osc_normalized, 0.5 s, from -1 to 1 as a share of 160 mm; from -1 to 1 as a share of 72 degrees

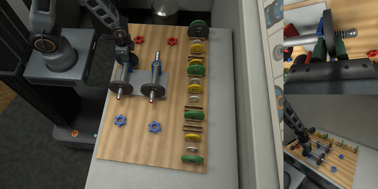R 356 62 131, 0 0 -100, 2 100 0, 24. Base. Camera 575 -584 1006, -12 45 -89, 99 12 -7

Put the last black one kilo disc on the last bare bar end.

[0.031, 0.020, 0.233, 0.000, -0.045, -0.006, 0.49, 0.000, 0.000, 0.000]
